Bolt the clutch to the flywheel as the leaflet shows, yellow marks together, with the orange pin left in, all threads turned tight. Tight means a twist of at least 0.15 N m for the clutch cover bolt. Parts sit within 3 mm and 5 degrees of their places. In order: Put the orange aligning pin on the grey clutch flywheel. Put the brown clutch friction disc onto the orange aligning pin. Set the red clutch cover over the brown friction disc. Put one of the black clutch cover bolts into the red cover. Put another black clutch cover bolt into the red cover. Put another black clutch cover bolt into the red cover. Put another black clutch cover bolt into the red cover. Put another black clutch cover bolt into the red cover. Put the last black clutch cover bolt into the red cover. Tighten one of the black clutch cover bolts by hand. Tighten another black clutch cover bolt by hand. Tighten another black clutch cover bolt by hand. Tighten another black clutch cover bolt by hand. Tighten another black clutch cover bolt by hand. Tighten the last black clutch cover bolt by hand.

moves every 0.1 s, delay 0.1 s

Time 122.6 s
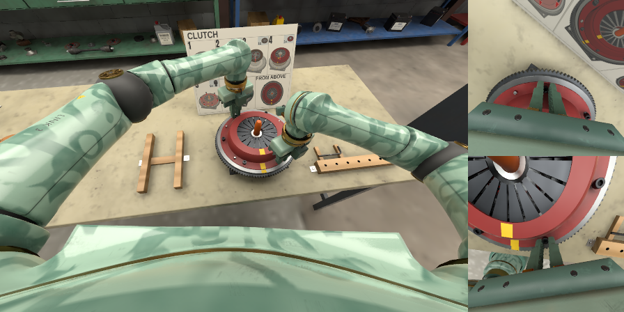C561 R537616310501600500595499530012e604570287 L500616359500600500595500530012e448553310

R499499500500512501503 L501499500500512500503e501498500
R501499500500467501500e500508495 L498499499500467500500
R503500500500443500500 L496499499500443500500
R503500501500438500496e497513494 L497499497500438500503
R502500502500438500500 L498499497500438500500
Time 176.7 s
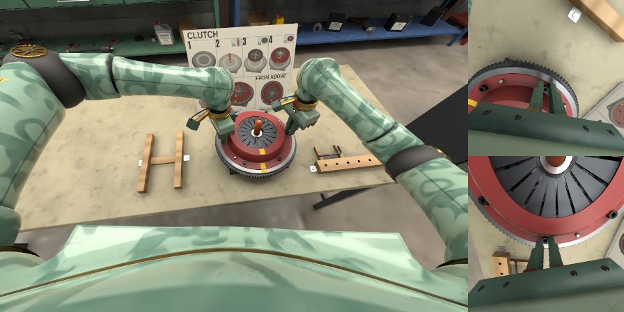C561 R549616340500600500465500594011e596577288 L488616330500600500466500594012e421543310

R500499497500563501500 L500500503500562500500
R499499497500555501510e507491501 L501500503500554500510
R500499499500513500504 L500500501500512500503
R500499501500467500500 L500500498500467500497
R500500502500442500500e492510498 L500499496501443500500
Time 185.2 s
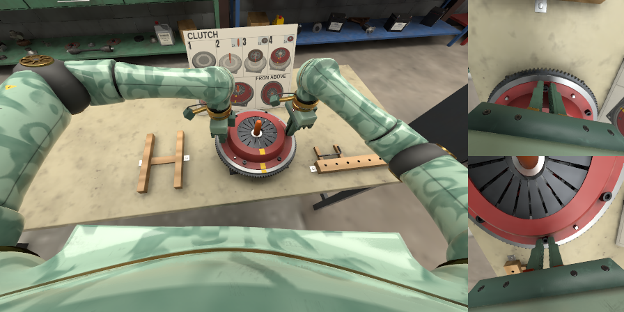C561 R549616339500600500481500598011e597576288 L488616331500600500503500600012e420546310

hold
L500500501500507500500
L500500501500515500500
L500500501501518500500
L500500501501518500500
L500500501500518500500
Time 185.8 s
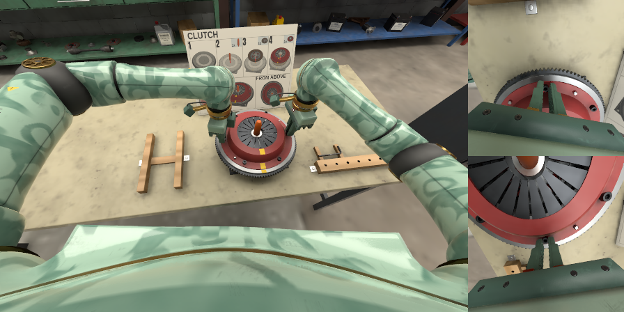C561 R549616339500600500481500598011e597576288 L489616331500600500523500597012e420547310

L500500501500516500500
L500500501500510500500
hold
hold
R500500500500500500510 L500500501501500500510
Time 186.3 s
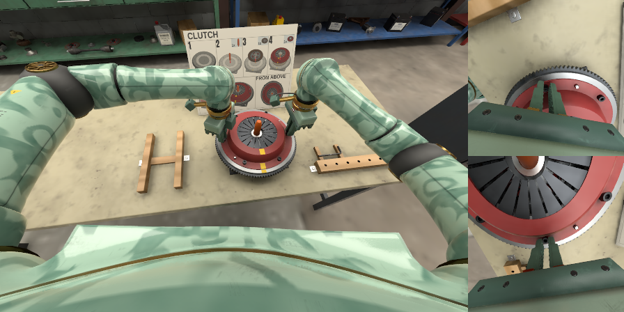C561 R549616339500600500481500598011e598576288 L489616331500600499541500591011e420548309

R500500500500500500508 L500500501501500500508
hold
hold
L500500499500496500500
L499500498500477500500
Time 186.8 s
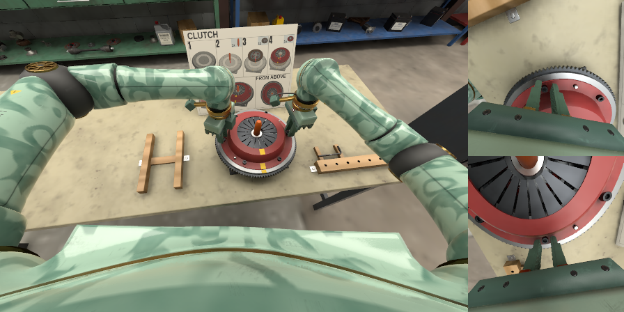C561 R549616339500600500481500598019e597576288 L488616332500600500541500591019e420548309

L498499498500457500500
L498499497500446500500
L500499496500445499500
L501499496500444499500
L501500497499452500491
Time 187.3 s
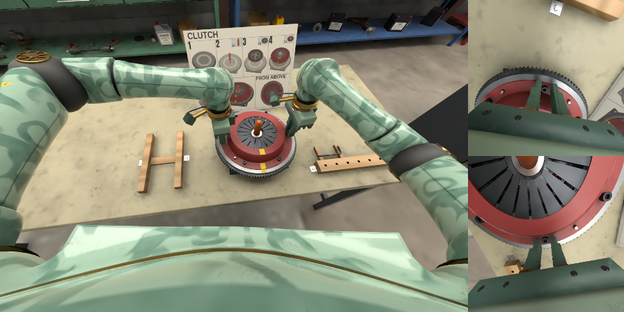C561 R549616339500600500481500598019e597576288 L488616331500600501471500596019e420544310

L500500499499491500500
L499500502500534500488
L498500503500557500500
L498500504501562500500
L499500504501563500500
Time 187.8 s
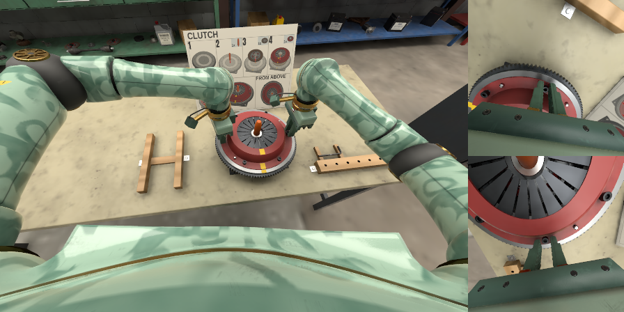C561 R549616339500600500481500598019e597576288 L488616331500600499488501599012e420546309

L500500504501554501500
L500500501500513501510
L500500499500467500507
L500500497501442500500
L500499496501438500497
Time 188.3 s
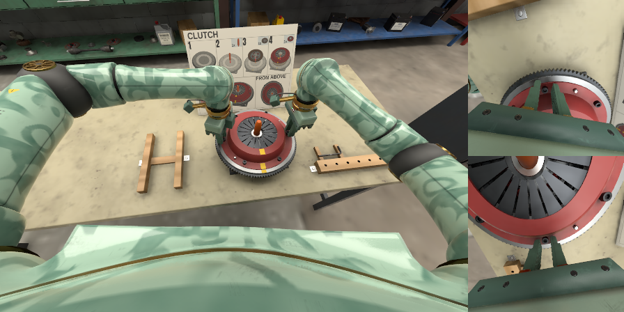C561 R549616339500600500481500598019e597576288 L488616331500600500511500599019e420546309

L501499495500438500500
L502499496500446499492
L501499499500488500500
L499499502500532500494
L498500503500556500494
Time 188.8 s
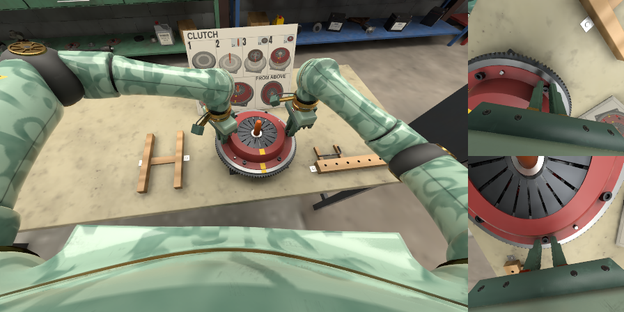C561 R549616339500600500481500598019e597576288 L488616330500600500441500581012e421542310

L498500503500562500494
L499500504500563501494
L501500504501554500500
L501500501501512500510
L499500499501467500507
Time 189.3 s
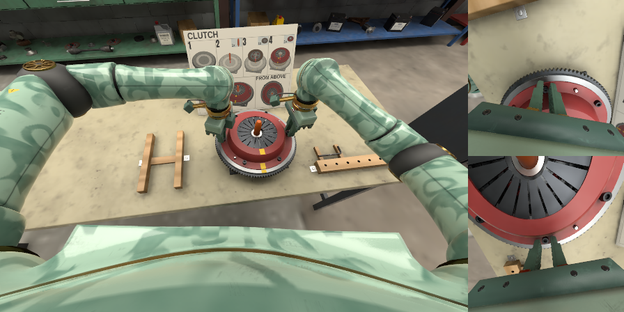C561 R549616339500600500481500598019e597576288 L488616331500600499539500592012e420548309

L500499496500443500500
L500499496500441500497
L502499497500454500500
L502500499500470500500
L502499500500485499500
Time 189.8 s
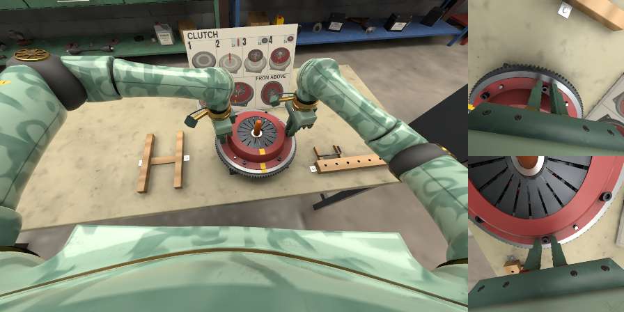C561 R549616339500600500481500598019e597576288 L488616331500600500463500593017e421544310

hold
hold
hold
L500500499500501501483
L499500499500502501500
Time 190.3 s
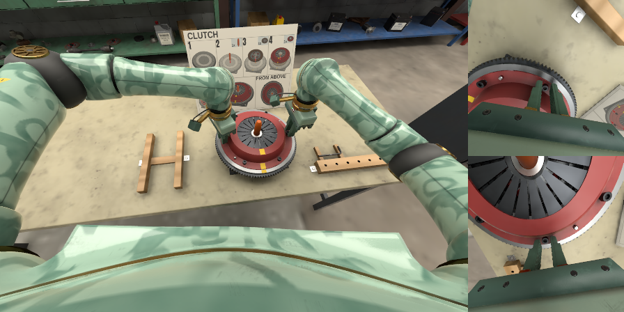C561 R549616339500600500481500598019e597576288 L489616331500600500451500587017e421543310

L499500500500505500500
L499500500500508500500
L499500500500506500500
L499500500500503500500
hold
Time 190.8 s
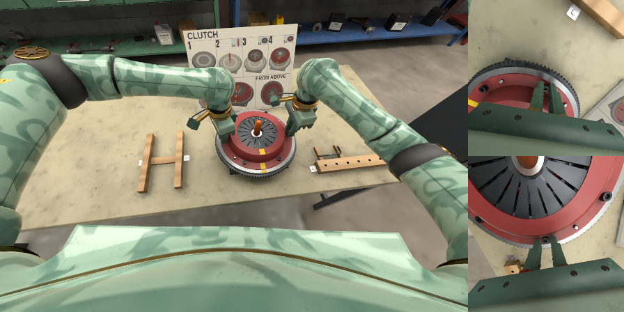C561 R549616339500600500481500598019e597576288 L489616330500600500459500591011e421543310

hold
L499500500500507501500
L499500500500512501500
L499500500500510500500
hold
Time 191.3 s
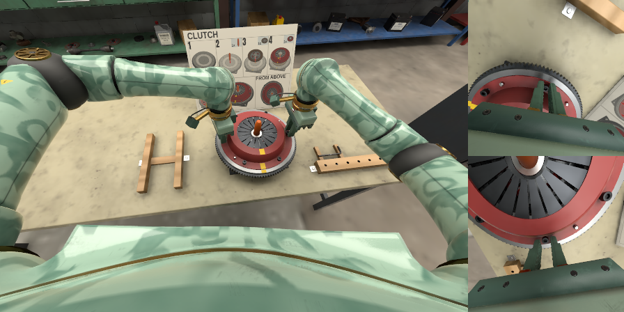C561 R549616339500600500481500598019e597576288 L488616331500600500469500595011e421544310

hold
R500491500 L500500500500501500510
R500483501 L500499500500501500509
R499484505500496500500 L500492500
R499490510500491500500e493499506 L500484498
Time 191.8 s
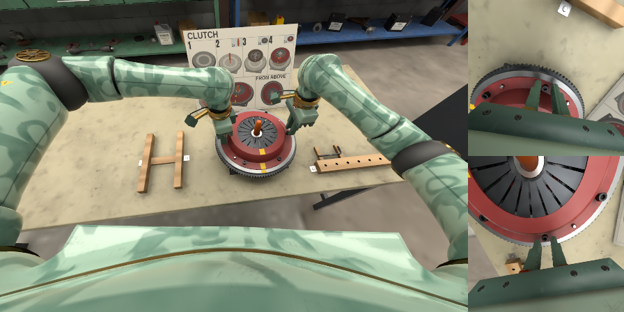C561 R549613340500600500481500598019e598573289 L488616331500600500471500596020e421544310

R499495516500486500500 L501484494500497500500
R498498521500482500500 L501491489500492500500
R497498526501478500500 L502496482500488500500
R494499529501474500500 L503498477500484500500
R487500528501471500500 L505498472500480500500e501495500
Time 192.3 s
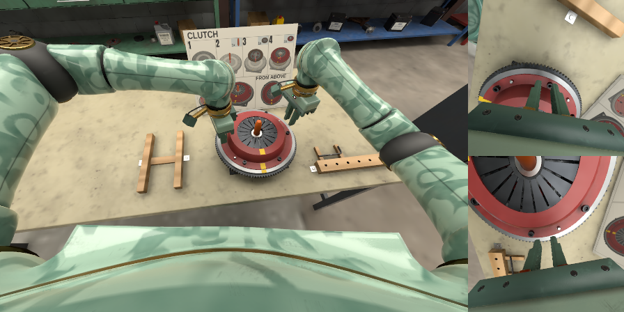C561 R548610349500600500455500589019e591573294 L489610326500600500462500592020e420539310

R481501524501471500500 L508499469500477500500
R477501518501472499500 L514501468499475500500
R477502512501475499500 L521501472499474500500
R479502508501480500500 L525502478499475500500
R482501506501484500500 L526502483500478500500
